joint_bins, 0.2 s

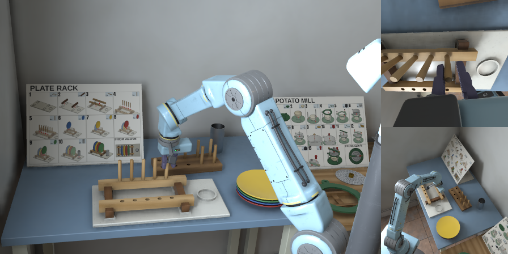R joints -1 32 -12 94 -9 55 3, 613 -81 956, 13 -6 -99, -51 -86 -1, 21. Torso joints 467. Camera -153 886 1638, 52 -75 -40, -80 -60 6

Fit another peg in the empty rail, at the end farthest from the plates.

128 127 127 126 125 134 127 76 128
